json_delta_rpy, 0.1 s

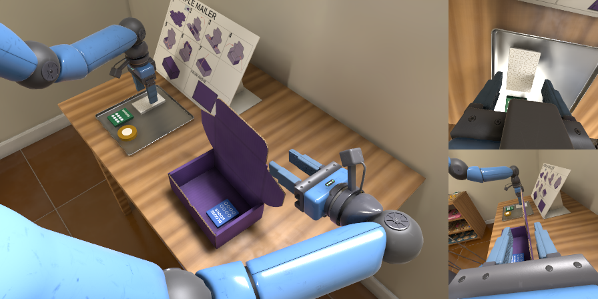R 534 -174 275, 7 96 -26, 100 -8 -1, 40. L 544 424 57, 0 0 -100, -1 -100 0, 74. Base. Camera 203 -388 774, 41 49 -77, 76 -64 0

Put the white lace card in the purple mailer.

{"left": {"position": {"x": 0.1, "y": 0.2, "z": -0.3}}}
